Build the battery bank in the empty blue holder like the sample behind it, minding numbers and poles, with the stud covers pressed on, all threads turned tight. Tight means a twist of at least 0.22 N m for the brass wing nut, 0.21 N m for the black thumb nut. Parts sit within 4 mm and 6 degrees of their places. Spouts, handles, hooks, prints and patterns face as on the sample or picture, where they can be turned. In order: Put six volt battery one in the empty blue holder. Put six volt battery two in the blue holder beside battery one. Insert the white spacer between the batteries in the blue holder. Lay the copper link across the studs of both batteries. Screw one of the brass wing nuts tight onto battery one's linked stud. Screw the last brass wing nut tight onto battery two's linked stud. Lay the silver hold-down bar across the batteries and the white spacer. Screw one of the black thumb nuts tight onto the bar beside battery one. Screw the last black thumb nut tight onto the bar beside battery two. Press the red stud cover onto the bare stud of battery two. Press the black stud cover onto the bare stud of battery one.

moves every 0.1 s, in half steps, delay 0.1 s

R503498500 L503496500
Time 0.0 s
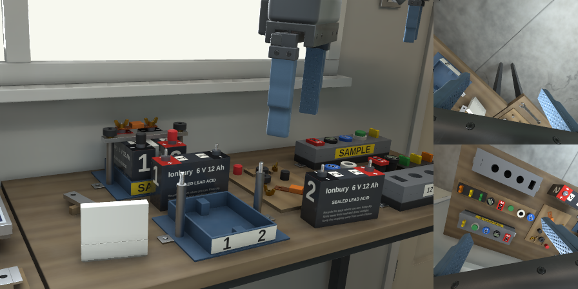C517 R607515526500600500459500409110e719481582 L523529378500600500459500409110e579492265

B502499497
B508496489
B515492478
B521489468
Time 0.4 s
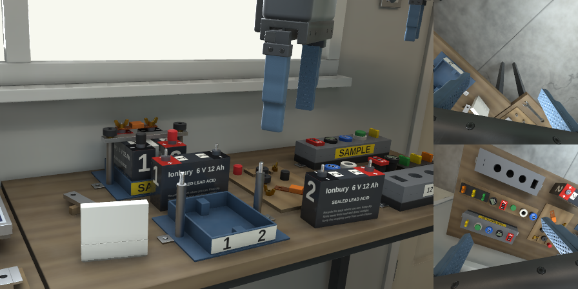C517 R609514530500600501457501410110e721481584 L522529384500600500457500410110e576492269

B526486461
B529483456
B530483454
B528484457
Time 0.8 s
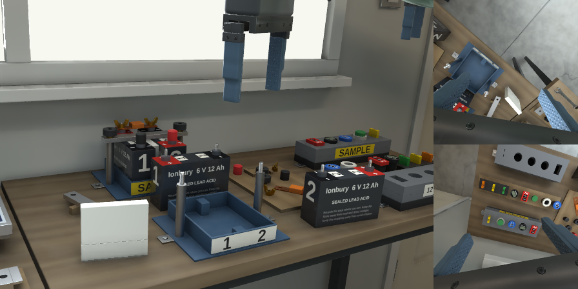C517 R619516556501600500447500415110e735481593 L514530421500600500447500415110e556492297

B526486461
B521489468
L501498496 B515492477
B507496489
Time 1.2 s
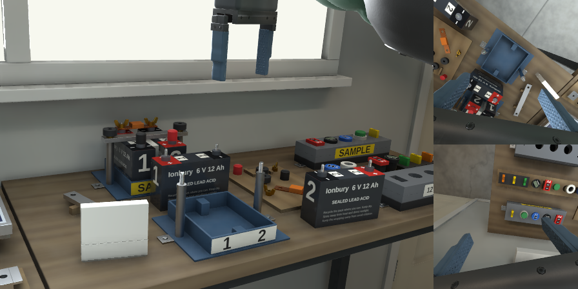C517 R630516575500600500438500421110e751481601 L512529452500600500438500421110e539492326

hold
hold
hold
hold
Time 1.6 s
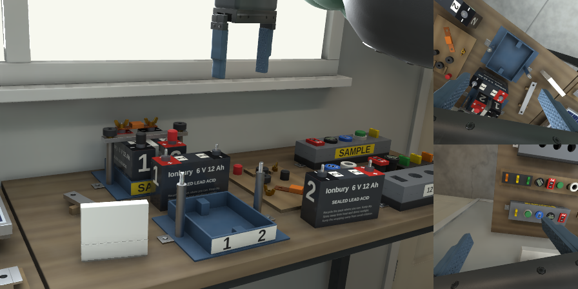C517 R632515576500600500437500422110e754481602 L513529455500600500437500422110e537492331

hold
hold
hold
hold
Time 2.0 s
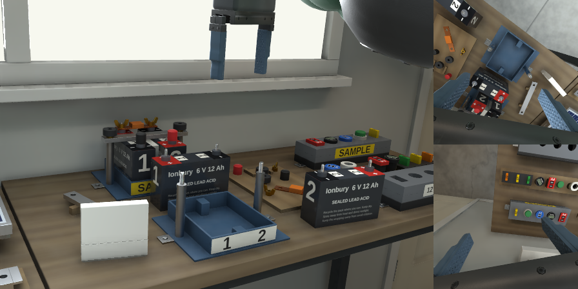C517 R632515577500600500437500422110e754481602 L512530455500600500437500422110e537492332

L497504506500490500464
R501498499 L490514516500478500500
L479530532500458500500
L469542548500438500500
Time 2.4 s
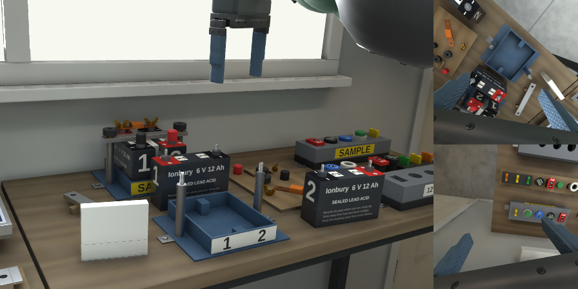C517 R632515577500600500437500422110e754481602 L510532457500600500447500415099e536492334

L459556561500422500500e478502572
L454562568501412501500
L453562569500408503500
L456566563500412503500e480516585
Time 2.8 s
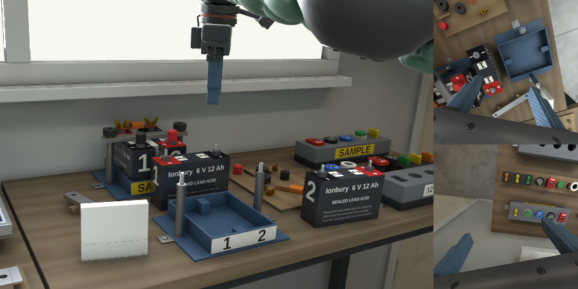C517 R631515577500600500437500422110e754481602 L501545471501600500503500400074e532493346

L463572554501428501500e484518572
L474572537501448501500
L487556518501472501500
L497540506501490501500
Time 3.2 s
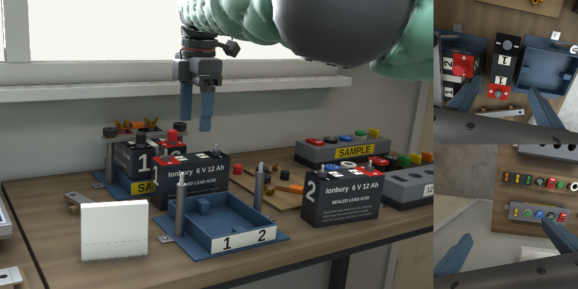C517 R632515577500600500437500422110e754481602 L494560481500600499549499413074e529496358

L499516499501498501500
hold
L501498499
hold
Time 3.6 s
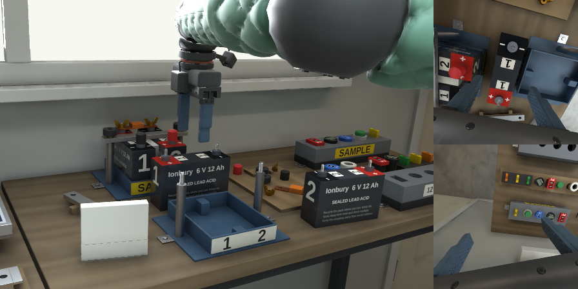C517 R632515577500600500437500422110e754481602 L493564482500600500551500414074e529499360

hold
hold
L503494497
hold
hold
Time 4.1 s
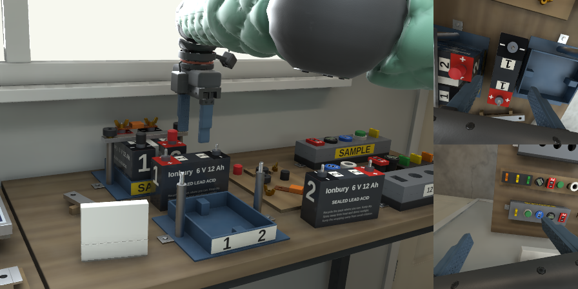C517 R632515577500600500437500422110e754481602 L493564482500600500551500414074e529499359

hold
L503510500500500500492
L503524500
L501540501
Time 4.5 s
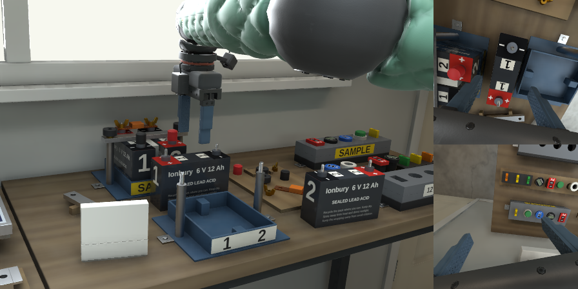C517 R632515577500600500437500422110e754481602 L494566482500600500551500414074e529499359

L500546500e494522523
L500542500e496516521
L501534499
L501526499
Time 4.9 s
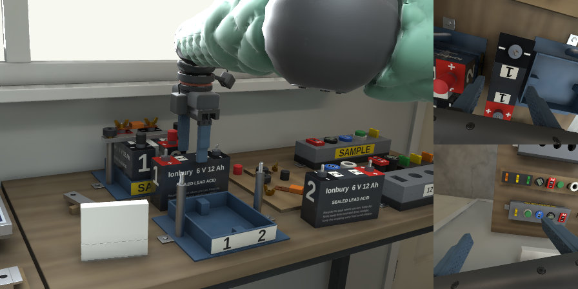C517 R632515577500600500437500422110e754481602 L493575482500600500551500414066e528502361

L501518499
L501508499
hold
hold
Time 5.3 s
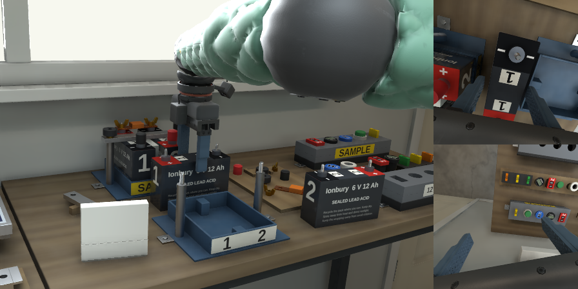C517 R632515577500600500437500422110e754481602 L493579482500600500551500414066e528504361

L501496499500500500460
L501496499500500500460
L501496499500500500460
hold
L501498499500500500460
L501498499500500500490
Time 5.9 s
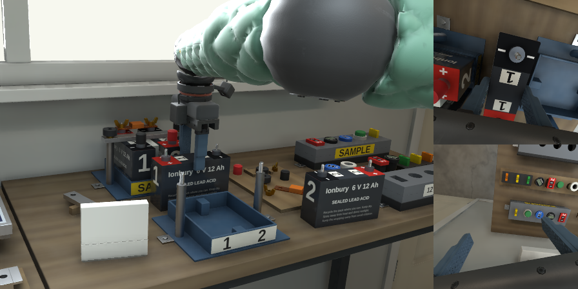C517 R632515577500600500437500422110e754481602 L493579482500600500551500414050e528504361

L501498499500500500490
L501498499500500500490
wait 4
L501480499
L503458494500504500500
L506424483500522500500e503476497
L511400469503542500500e506470480
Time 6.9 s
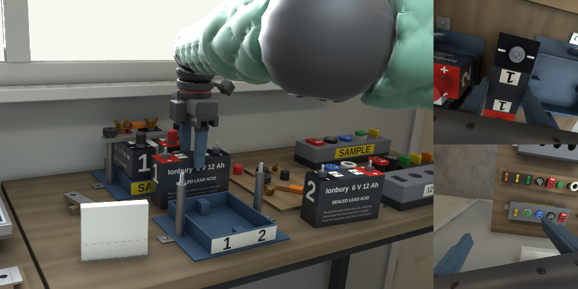C517 R631516577501600500437500422110e754481602 L493576481501600499548499412050e528504360

L517398452503564500500e509480460
L519422439501582499500e509492458
L517454432500590497500e509504455
L516472431500594497500e510508453
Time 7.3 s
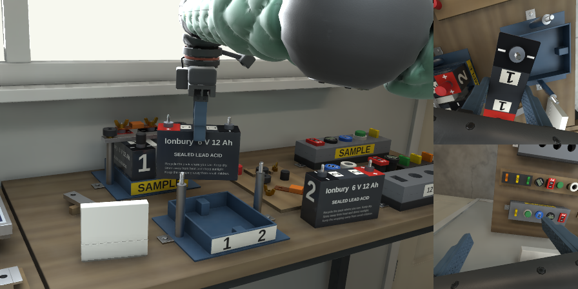C517 R632515576500600500437500422110e754481602 L497560470502600500498500400050e530499350

L515480432500592497500e510510456
L517482432499592499500e512508458
L519494434499590499500e512508460
L519510442499580499500e510516465
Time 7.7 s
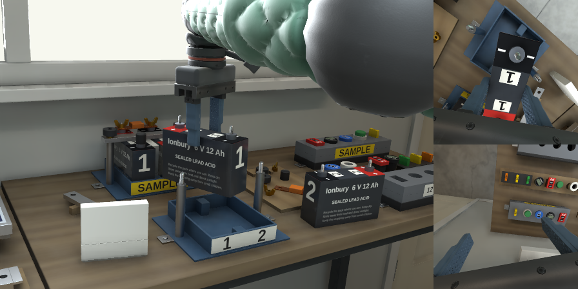C517 R631515577501600500437500422110e754481602 L500560455503600497434500425050e534501336

L512522463499550499500e503518486
L506524486499520499500e497514503
L503512500e494504514
hold
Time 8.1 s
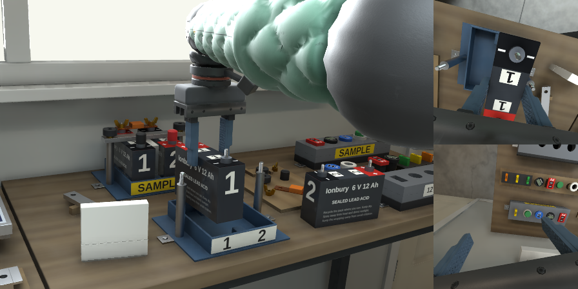C517 R631515576500600500437500422110e754481602 L501567449503600496414500449050e536505329

L503482500499500501500
hold
hold
L503490500
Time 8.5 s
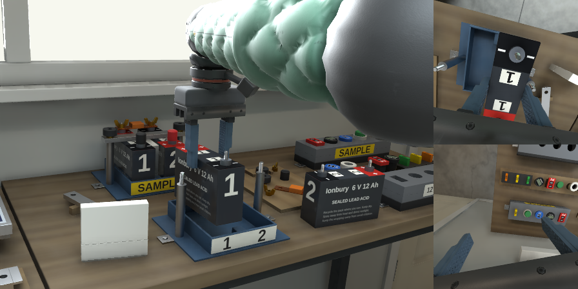C517 R631515576500600500437500422110e754481602 L501567449502600495414500449050e536504329

L501492499
L501494499
L503494500
L503494500
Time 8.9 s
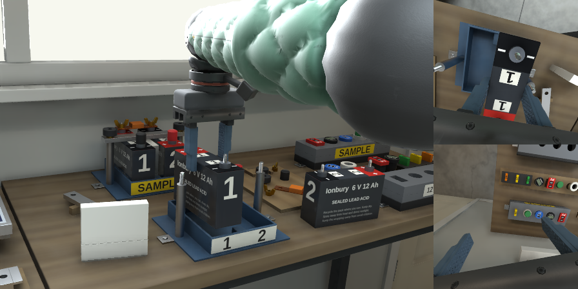C517 R631515577501600500437500422110e754481602 L501569449502600495414500449050e536505329

L503492500
L500490500
L499488501
L497486503
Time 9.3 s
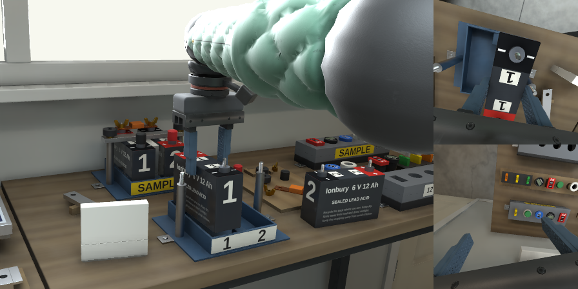C517 R631515577500600500437500422110e754481602 L501570448502600495414500449050e536505329

L497486503
L500490500
L503494497501500501500
L506496497503500503500
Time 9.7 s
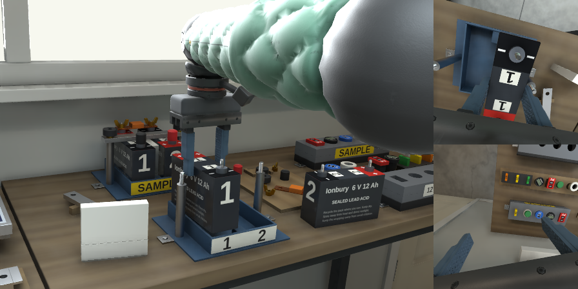C517 R631515577500600500437500422110e754481602 L500571449503600496414500449050e535506330

L506496497503500503500
L506496497503500503500
R504498501 L506496497503500503500
L506496497
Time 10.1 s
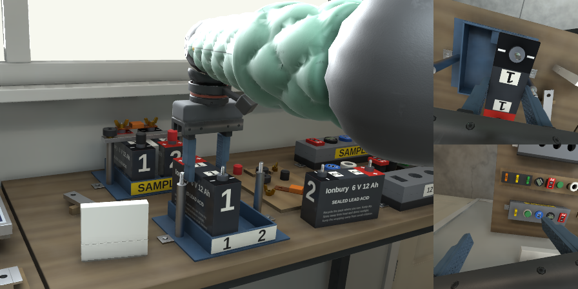C517 R631515576500600500437500422110e754481602 L500573448500600498414500449050e536507328

L506496497501500501500
L504496499
L504496499
L503496500
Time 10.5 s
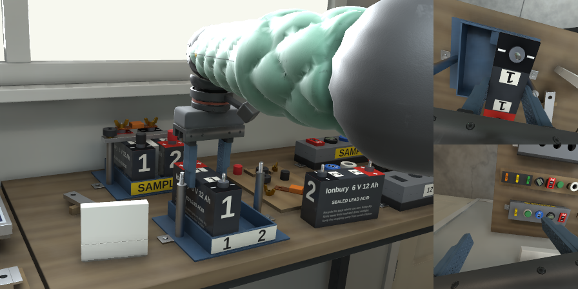C517 R631515577500600500437500422110e754481602 L501576448500600500414499449050e537508326

L503496500
L503496500
L506494500
hold
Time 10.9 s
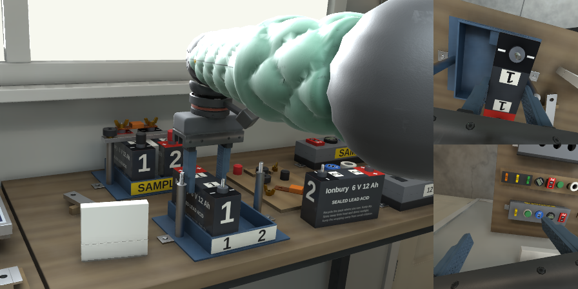C517 R631515577500600500437500422110e754481602 L501578448500600499414499449050e536509327

hold
L503496500500500500510
L503496500500500500504
hold
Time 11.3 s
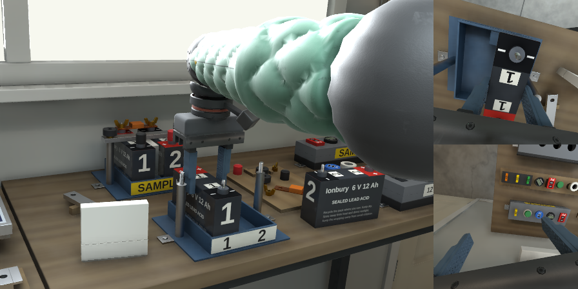C517 R632515577500600500437500422110e754481602 L501578448500600500414500449057e536509327

L500488497
L501476499e496490513
L501448499e497480511
L503418500500498500520e497478511
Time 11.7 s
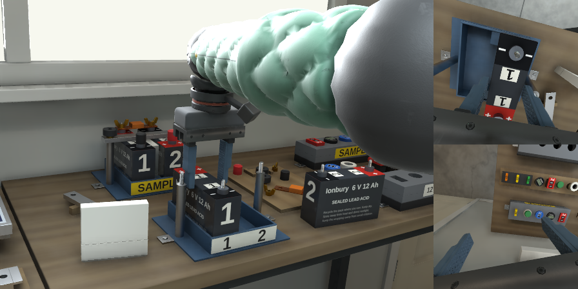C517 R631515577500600500437500422110e754481602 L501572448500600500414500449054e537507326

L530422510500482500500e497478511
L565448523500460500500e494480520
L590476532500446500500
L600494536500438500500
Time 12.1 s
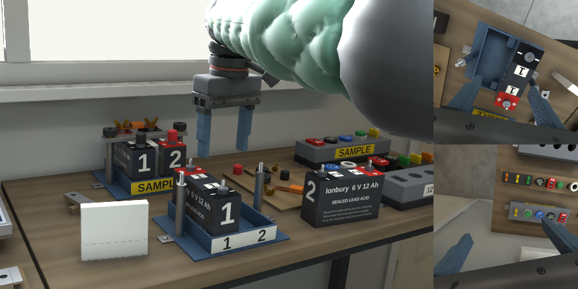C517 R632515577500600500437500422110e754481602 L509561451499600500426499433074e537503327

L604504537499434499500
L607506537500434500500e486490542
L607506537501434499500e486488545
L606504536501434499500e484492549
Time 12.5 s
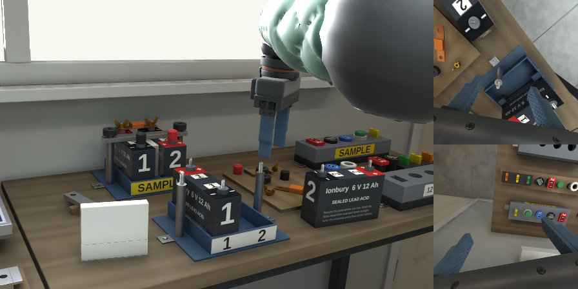C517 R631516577500600500437500422110e754481602 L531562459499600499465499406074e535501332

L607506537501434499500e484488561
L604506537500434500500
L600504536500436500500
L588502532501444499500
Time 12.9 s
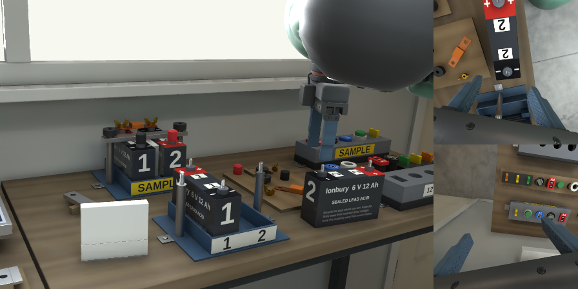C517 R632515577500600500437500422110e754481602 L554564468499600499513499401074e532498343

L568502523501458499500
L544500513501472499500
L524500504500484500500
hold
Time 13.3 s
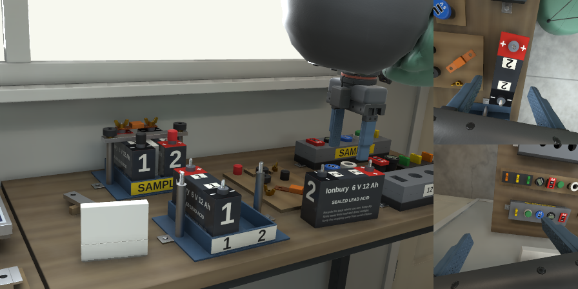C517 R632516577500600500437500422110e754481602 L567565473500600500540500409074e530497352

L501498499
hold
L500498497501500499492
L500506497
L500518497e497506506
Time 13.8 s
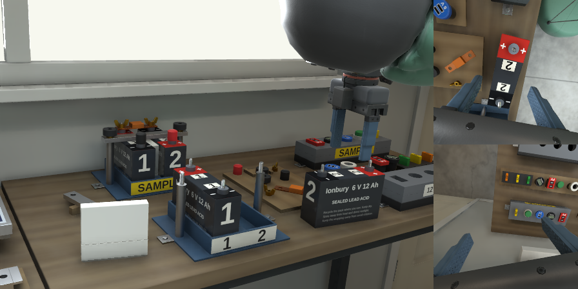C517 R632515577500600500437500422110e754481602 L567565473500600500542500409070e530497353

L500532497
L500540497
L500542497
L500536497
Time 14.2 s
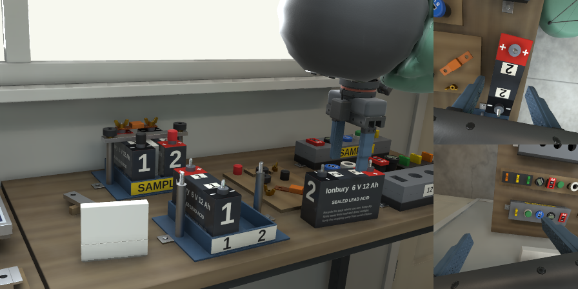C517 R632515577500600500437500422110e754481602 L567572472500600500542500409066e530499353

L500528497
L501520499
L501510499
hold
